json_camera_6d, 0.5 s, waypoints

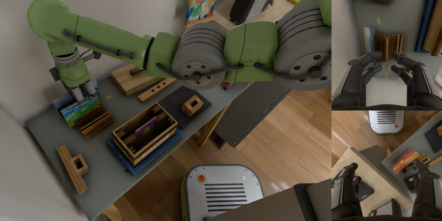R 409 -229 687, -10 54 83, -99 -2 -11, 126, tips 18 -74 147, 18 74 147, -18 74 147, -18 -74 147. L -255 -46 624, -11 54 83, 67 66 -34, 19, tips 18 17 146, 18 -18 146, -18 -18 146, -18 19 146. Base. Camera 649, 11 -54 -83
{"right": {"position": [0.409, -0.229, 0.687], "rotation": [0.042, 0.840, -0.541, -0.994, -0.021, -0.111], "gripper": 0.126, "thumb": [0.018, -0.074, 0.147], "index": [0.018, 0.074, 0.147], "middle": [-0.018, 0.074, 0.147], "ring": [-0.018, -0.074, 0.147]}, "left": {"position": [-0.255, -0.046, 0.624], "rotation": [0.733, -0.522, 0.435, 0.671, 0.658, -0.341], "gripper": 0.019, "thumb": [0.018, 0.017, 0.146], "index": [0.018, -0.018, 0.146], "middle": [-0.018, -0.018, 0.146], "ring": [-0.018, 0.019, 0.146]}, "base": [0.000, 0.000, 0.000]}

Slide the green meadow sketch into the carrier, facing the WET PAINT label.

{"right": {"position": [0.409, -0.229, 0.687], "rotation": [0.042, 0.841, -0.540, -0.994, -0.022, -0.111], "gripper": 0.126, "thumb": [0.018, -0.074, 0.147], "index": [0.018, 0.074, 0.147], "middle": [-0.018, 0.074, 0.147], "ring": [-0.018, -0.074, 0.147]}, "left": {"position": [-0.257, -0.036, 0.639], "rotation": [0.734, -0.522, 0.434, 0.670, 0.659, -0.342], "gripper": 0.004, "thumb": [0.018, 0.010, 0.146], "index": [0.018, -0.010, 0.146], "middle": [-0.018, -0.011, 0.146], "ring": [-0.018, 0.011, 0.146]}, "base": [0.000, 0.000, 0.000]}
